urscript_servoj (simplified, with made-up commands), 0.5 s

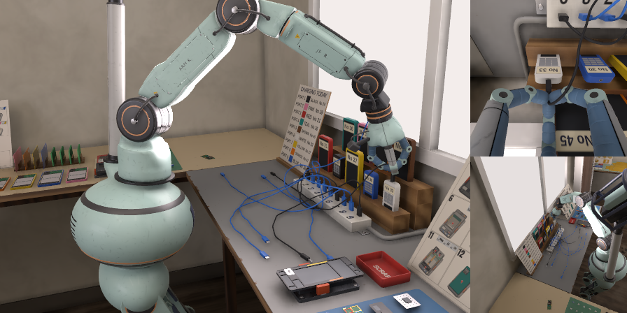R joints 36 36 84 21 40 -105, 537 -342 151, 33 -3 -94, 54 82 17, 0, tips 0 -8 133, 8 5 133, -6 4 132. Torso joints 297. Base. Camera -208 -1157 515, 34 89 -29, 93 -37 -4
servoj([0.6295, 0.6227, 1.4633, 0.3670, 0.7035, -1.8325])
rq_move(254)
set_thumb([0.000, -0.008, 0.133])
set_index([0.008, 0.005, 0.133])
set_middle([-0.006, 0.004, 0.132])
set_torso([0.297])
set_base([0.000, 0.000, 0.0000])

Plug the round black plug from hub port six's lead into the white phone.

servoj([0.6280, 0.6220, 1.4625, 0.3672, 0.7039, -1.8307])
rq_move(222)
set_thumb([0.000, -0.016, 0.133])
set_index([0.014, 0.008, 0.132])
set_middle([-0.014, 0.008, 0.132])
